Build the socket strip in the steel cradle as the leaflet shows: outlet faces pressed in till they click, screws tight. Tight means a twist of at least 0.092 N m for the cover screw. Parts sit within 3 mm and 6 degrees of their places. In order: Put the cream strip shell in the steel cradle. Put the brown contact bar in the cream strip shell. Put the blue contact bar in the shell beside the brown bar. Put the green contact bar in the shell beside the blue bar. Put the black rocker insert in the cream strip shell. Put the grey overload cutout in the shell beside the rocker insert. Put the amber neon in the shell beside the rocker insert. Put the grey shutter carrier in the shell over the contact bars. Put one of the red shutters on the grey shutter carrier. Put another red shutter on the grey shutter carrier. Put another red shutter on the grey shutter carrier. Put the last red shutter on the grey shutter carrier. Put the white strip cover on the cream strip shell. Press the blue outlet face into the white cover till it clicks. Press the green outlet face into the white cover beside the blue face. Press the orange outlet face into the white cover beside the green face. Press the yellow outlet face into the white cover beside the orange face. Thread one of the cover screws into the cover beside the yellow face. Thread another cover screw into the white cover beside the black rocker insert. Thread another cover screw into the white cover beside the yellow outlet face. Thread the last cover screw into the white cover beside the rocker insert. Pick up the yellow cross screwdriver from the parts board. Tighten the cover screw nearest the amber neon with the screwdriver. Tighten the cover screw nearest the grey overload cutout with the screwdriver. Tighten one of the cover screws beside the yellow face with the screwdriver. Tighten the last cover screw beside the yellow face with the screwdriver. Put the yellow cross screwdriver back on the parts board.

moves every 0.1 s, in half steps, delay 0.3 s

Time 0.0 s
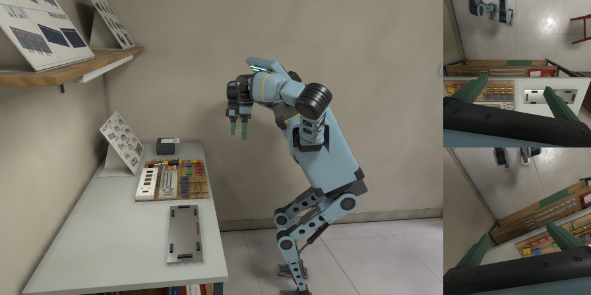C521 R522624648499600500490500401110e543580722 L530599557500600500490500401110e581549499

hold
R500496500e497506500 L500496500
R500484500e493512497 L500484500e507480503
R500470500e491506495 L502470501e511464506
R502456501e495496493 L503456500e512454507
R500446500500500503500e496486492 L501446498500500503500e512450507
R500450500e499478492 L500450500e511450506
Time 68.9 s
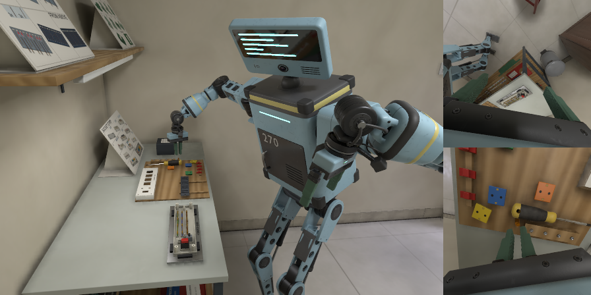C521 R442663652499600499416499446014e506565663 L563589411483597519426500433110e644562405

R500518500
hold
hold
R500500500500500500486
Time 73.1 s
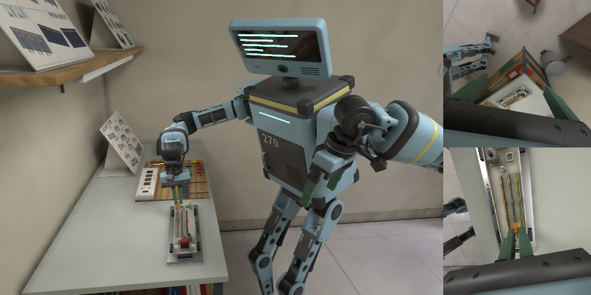C521 R464655501509599492402507479009e462597583 L563589411484597519426500433110e644563405

R514504403498506499500
R512518425498506499500
R507532449498504499500
R502540476
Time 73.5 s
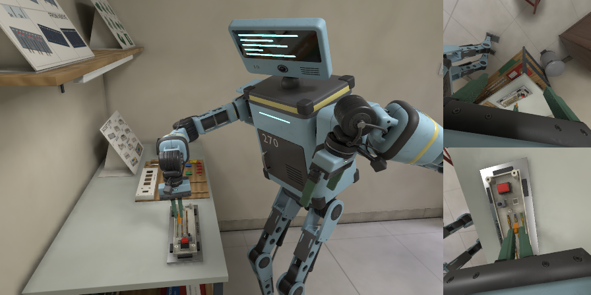C521 R467655478511599491402509484009e467598561 L563589411484597519426500433110e644563405

R499538494
R500522500
hold
hold
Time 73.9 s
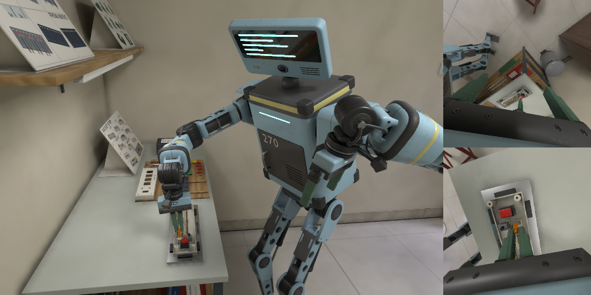C521 R468663471511599490402510486009e471601554 L563589411483597519426500433110e644563405

hold
R499508502502500501500
R499512502
R502512501
R499510502
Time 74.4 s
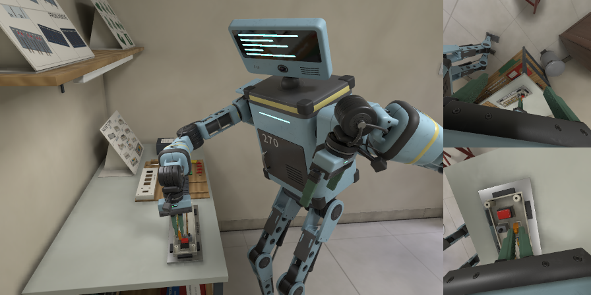C521 R468664471511599490401509486009e471601553 L563589411483597519426500433110e644563405

R495506503
R495502503500502503500
R499504502508502512500
R504504498517500521500
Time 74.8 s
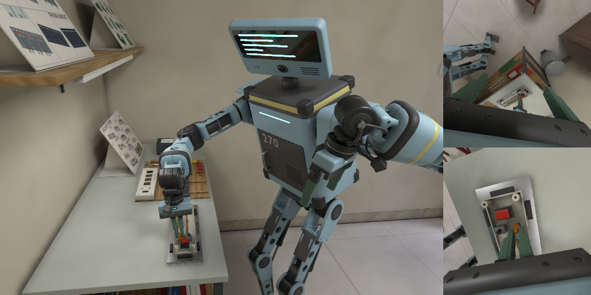C521 R468666472511599490401509486009e472602554 L563589411483597519426500433110e644563405

R505506497515500517500
R504508495507500508500
hold
R500502500
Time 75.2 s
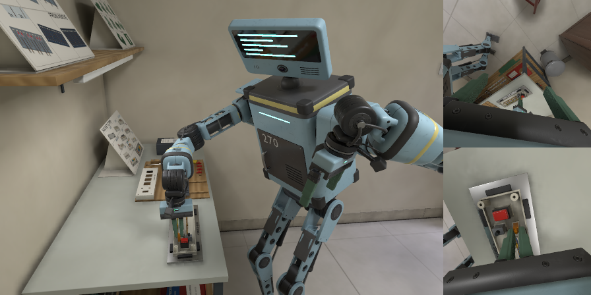C521 R468667472501600498401500487009e473601549 L563589411483597519426500433110e644563405

hold
hold
R500502500500500500510
R500502500500500500506
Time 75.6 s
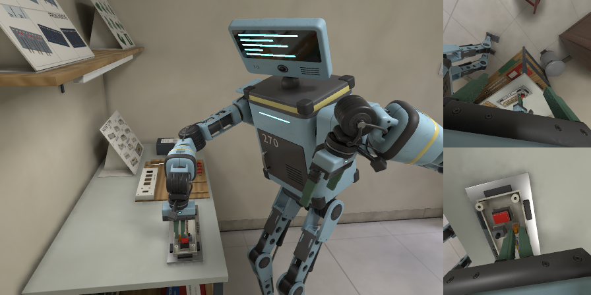C521 R469668471499600499401499487009e474601548 L563589411483597519426500433110e644563405

hold
hold
R500490500
R500472500
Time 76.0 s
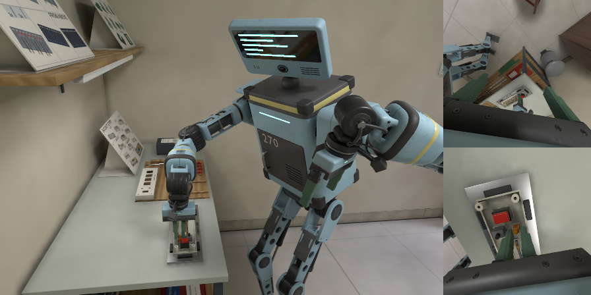C521 R469668471499600499401499487015e474601548 L563589411483597519426500433110e644563405

R499462514
R497462539
R495474567500500500533
R494490587
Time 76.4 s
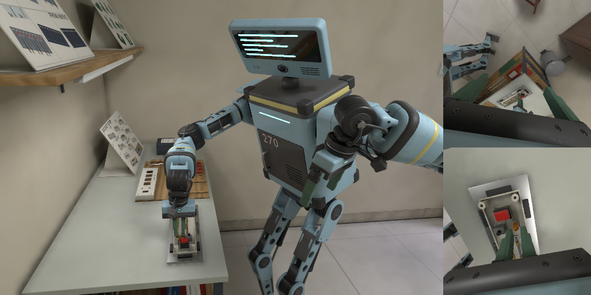C521 R469663472499600499401498487015e472599550 L563589411483597519426500433110e644563405

R494502597
R494502600
R494504600
R493504602
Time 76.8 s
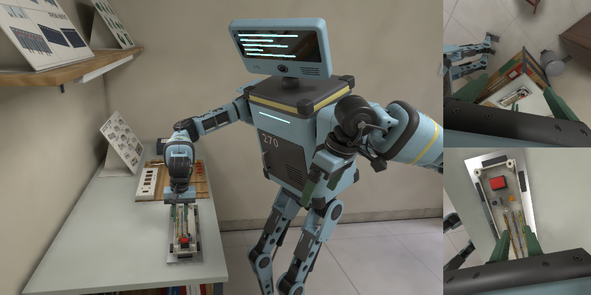C521 R467660490498600499401498487043e465598568 L563589411483597519426500433110e644563405

R493504602
R494504600
R495504599
R494502600
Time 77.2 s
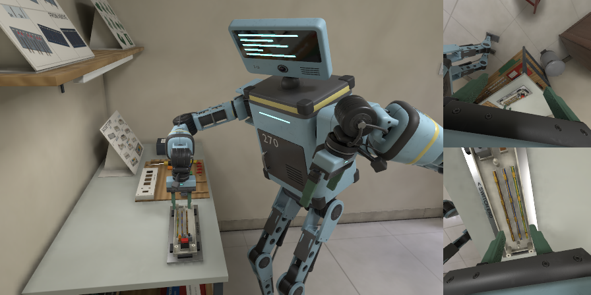C521 R466660513499600499401498487048e462597591 L563589411483597519426500433110e644563405

R494502600
R494504600e523474590
R492504599e528470589
R492502599e535470587
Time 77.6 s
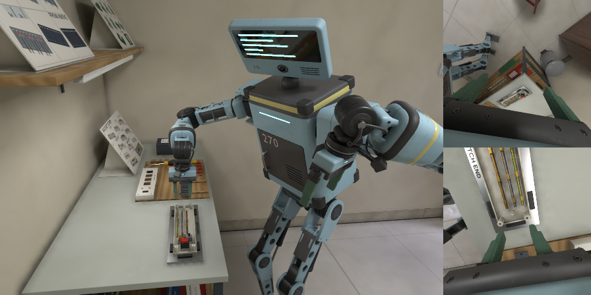C521 R464661535499600499401499487048e465594613 L563589411483597519426500433110e644563405

R495502596
R494502590
R494502575
R497502552
